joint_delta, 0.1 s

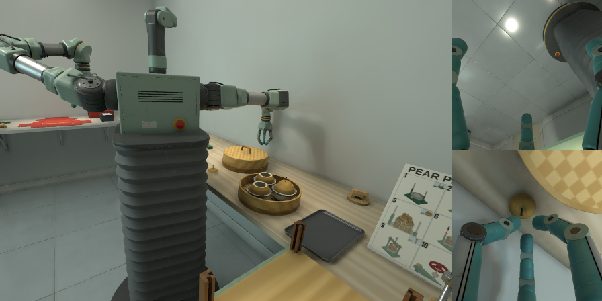R joints 76 90 -90 75 -115 89 110, 333 -689 111, 1 -4 -100, 86 50 -1, 18, tips 0 -17 146, 15 8 147, -15 9 147. L joints 129 60 -106 120 -105 119 -72, 377 297 351, 0 0 -100, 0 -100 0, 142, tips 0 82 147, 71 -41 147, -71 -41 147. Torso joints 416. Base. Camera -859 78 490, 88 -37 -30, -37 -93 5

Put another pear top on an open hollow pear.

R485491492469518468515499i500500500m500500500 L501501500501500500499500 B500500500
